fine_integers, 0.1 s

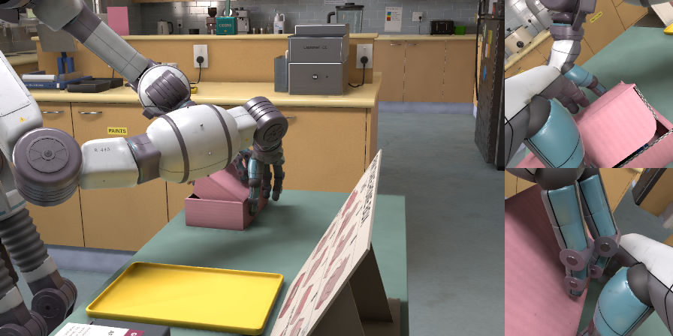R 657 24 822, -11 4 -99, 22 98 2, 98, tips 22 -2 153, 30 117 155, 6 117 154. L 556 33 874, 17 -5 -99, -94 28 -17, 113, tips 22 11 152, 30 -123 154, 6 -123 155. Base. Camera 820 -1329 1269, -13 96 -26, 99 13 -2
65717,2392,82201,-3266,-30133,-462,9848,2237,-169,15320,3022,11740,15485,608,11698,15431,55557,3284,87426,-18120,24286,-2098,11344,2218,1069,15189,2958,-12297,15421,562,-12333,15451,0,0,0

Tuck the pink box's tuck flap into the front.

65640,2413,82169,-3249,-30132,-446,9895,2391,-224,15324,3076,11697,15510,613,11719,15432,55804,2614,87558,-16181,25704,-2378,11036,2111,757,15280,2954,-12307,15416,564,-12335,15429,-19,6,1
